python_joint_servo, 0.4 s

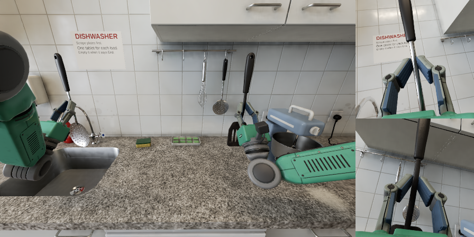R joints 110 42 55 121 -42 96 -60, 579 -231 356, 75 0 66, 0 -100 0, 9. L joints 130 -3 -26 110 -4 115 32, 608 396 358, 73 -15 67, -20 -98 0, 9. Torso joints 347. Base. Head 0 20. Camera 138 -2 474, 94 0 -35, 0 -100 0
right.servo_j([1.913, 0.727, 0.957, 2.105, -0.731, 1.676, -1.052])
right.gripper.move(0.009)
left.servo_j([2.266, -0.046, -0.446, 1.924, -0.078, 2.009, 0.550])
left.gripper.move(0.009)
torso.move(0.347)
base.move(0.000, 0.000, 0.000)
head.move(0.000, 0.349)

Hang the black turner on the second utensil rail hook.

right.servo_j([1.918, 0.733, 0.956, 2.118, -0.734, 1.681, -1.058])
right.gripper.move(0.000)
left.servo_j([2.274, -0.048, -0.447, 1.938, -0.079, 2.018, 0.551])
left.gripper.move(0.000)
base.move(0.098, 0.014, 0.004)
head.move(0.000, 0.350)
